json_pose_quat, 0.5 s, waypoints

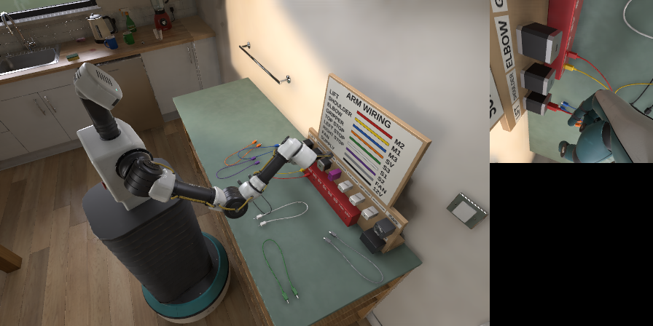R 655 -265 225, 60 80 -6, -6 -3 -100, 14, tips 14 26 124, 15 68 126, 7 43 74, -10 41 66, -22 39 60. Base. Camera -30 -841 1039, 39 57 -72, 79 -61 -6
{"arm": {"position": [0.655, -0.265, 0.225], "rotation": [0.652, -0.688, 0.242, -0.209], "gripper": 0.014, "thumb": [0.014, 0.026, 0.124], "index": [0.015, 0.068, 0.126], "middle": [0.007, 0.043, 0.074], "ring": [-0.010, 0.041, 0.066], "little": [-0.022, 0.039, 0.060]}, "base": [0.000, 0.000, 0.000]}

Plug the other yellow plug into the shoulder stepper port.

{"arm": {"position": [0.586, -0.276, 0.204], "rotation": [0.690, -0.691, -0.052, -0.210], "thumb": [0.015, 0.026, 0.124], "index": [0.015, 0.067, 0.126], "middle": [0.006, 0.043, 0.074], "little": [-0.021, 0.039, 0.060]}}
